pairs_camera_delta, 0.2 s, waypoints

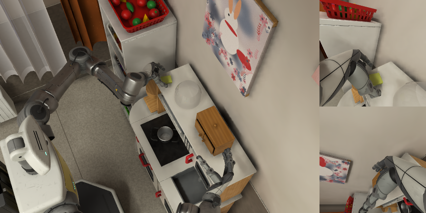R 198 176 1310, -30 -89 34, 88 -12 46, 104, tips 9 -10 133, 25 112 135, 7 113 135, -11 113 131. L 21 -140 1692, 67 28 69, 16 85 -50, 51, tips 11 -4 134, 16 -97 136, 7 -47 80, -11 -44 71. Camera 2450, -1 -47 -88

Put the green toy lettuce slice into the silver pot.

R: position x=+0 y=+0 z=+0 rotation rx=+0.1 ry=+0.0 rz=+0.0 | L: position x=+2 y=+4 z=+7 rotation rx=-0.1 ry=+0.5 rz=+0.6 grip=-10 thumb thumb_x=+1 thumb_y=-5 thumb_z=+0 index index_x=+0 index_y=+6 index_z=+0 middle middle_x=+0 middle_y=+0 middle_z=+0 ring ring_x=+0 ring_y=+0 ring_z=-1
